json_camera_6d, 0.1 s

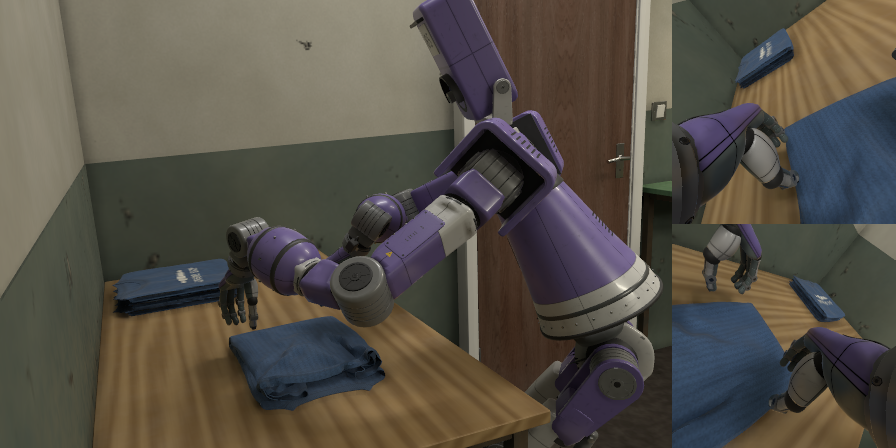R -3 181 1368, 7 98 20, -83 -5 56, 48, tips 15 15 124, 21 78 125, 4 78 125, -13 79 122. L -196 210 1287, 11 98 13, 55 5 -83, 48, tips 15 -16 124, 21 -78 125, 4 -79 125, -13 -79 122. Base. Camera 1361, -7 -97 -21
{"right": {"position": [-0.003, 0.181, 1.368], "rotation": [-0.555, 0.204, -0.806, -0.828, -0.050, 0.558], "gripper": 0.048, "thumb": [0.015, 0.015, 0.124], "index": [0.021, 0.078, 0.125], "middle": [0.004, 0.078, 0.125], "ring": [-0.013, 0.079, 0.122]}, "left": {"position": [-0.196, 0.210, 1.287], "rotation": [0.824, -0.169, 0.540, 0.555, 0.049, -0.831], "gripper": 0.048, "thumb": [0.015, -0.016, 0.124], "index": [0.021, -0.078, 0.125], "middle": [0.004, -0.079, 0.125], "ring": [-0.013, -0.079, 0.122]}, "base": [0.000, 0.000, 0.000]}

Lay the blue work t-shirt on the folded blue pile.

{"right": {"position": [-0.013, 0.183, 1.392], "rotation": [-0.639, 0.198, -0.743, -0.763, -0.045, 0.644], "gripper": 0.048, "thumb": [0.015, 0.015, 0.124], "index": [0.021, 0.079, 0.125], "middle": [0.004, 0.078, 0.125], "ring": [-0.013, 0.079, 0.122]}, "left": {"position": [-0.207, 0.211, 1.310], "rotation": [0.853, -0.161, 0.497, 0.511, 0.058, -0.858], "gripper": 0.048, "thumb": [0.015, -0.015, 0.124], "index": [0.021, -0.078, 0.125], "middle": [0.004, -0.079, 0.125], "ring": [-0.013, -0.079, 0.122]}, "base": [0.000, 0.000, 0.000]}
